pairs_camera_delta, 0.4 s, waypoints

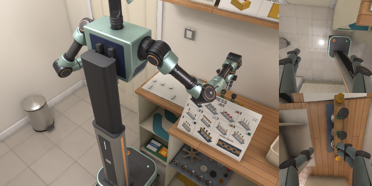R 549 -18 1494, 3 75 67, 63 -53 57, 60, tips 0 -39 146, 12 38 147, -12 38 147. L -224 -114 1762, 3 75 66, 80 38 -47, 126, tips 0 75 145, 12 -74 147, -12 -74 147. Base. Camera 1203, -3 -75 -66

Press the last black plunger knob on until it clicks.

R: position x=+11 y=+18 z=-30 rotation rx=-0.5 ry=-0.2 rz=+0.2 grip=+1 thumb thumb_x=+0 thumb_y=+0 thumb_z=+0 index index_x=+0 index_y=+0 index_z=+0 middle middle_x=+0 middle_y=+0 middle_z=+0 | L: position x=+0 y=+0 z=+1 rotation rx=+0.0 ry=+0.1 rz=-0.2 | base forward=+0 left=+0 turn_left=+0.0
